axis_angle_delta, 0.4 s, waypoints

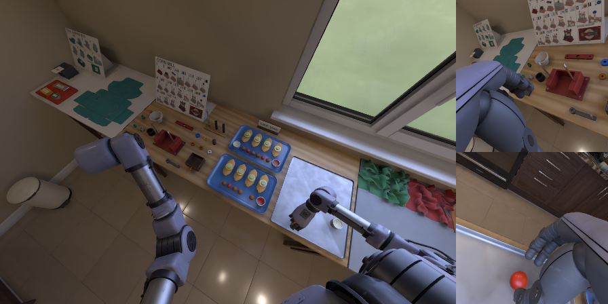R 127 -381 51, 0 0 -100, -38 93 0, 40, tips 15 19 124, 23 74 125, 5 74 125, -11 40 66, -27 38 59. L 608 165 390, 0 0 -100, -100 0 0, 96, tips 15 12 123, 26 -105 124, 5 -106 125, -16 -106 122, -40 -102 103. Base. Camera 219 -28 913, 44 -20 -88, -42 -91 0

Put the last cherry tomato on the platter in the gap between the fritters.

right position: -0.1 0.2 -2.4; gripper: 2.7; thumb: 0.0 0.7 0.0; index: 0.0 -0.7 0.0; middle: 0.0 -0.8 0.0; ring: 0.0 0.0 0.0; little: 0.0 0.0 -0.1
left position: 0.0 0.0 0.0
